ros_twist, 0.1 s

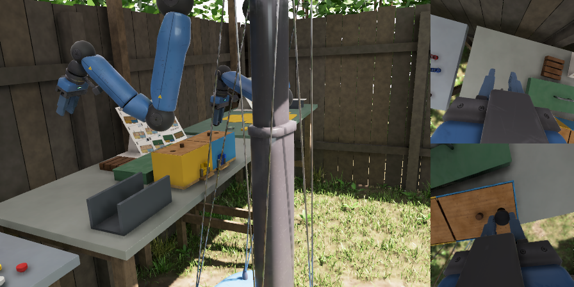R 325 -219 197, 21 4 -98, 17 -99 0, 31. L 450 433 343, 51 16 -85, 31 -95 0, 32. Base. Camera -750 987 505, 65 -72 -25, -75 -66 -6

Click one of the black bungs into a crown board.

right_twist: {linear: {x: -0.003, y: 0.003, z: 0.003}, angular: {x: 0.00, y: 0.00, z: 0.00}}
right_gripper: {position: 0.021}
left_twist: {linear: {x: 0.000, y: 0.000, z: 0.000}, angular: {x: 0.00, y: 0.00, z: 0.00}}
left_gripper: {position: 0.032}
cmd_vel: {linear: {x: 0.000, y: 0.000}, angular: {z: 0.00}}
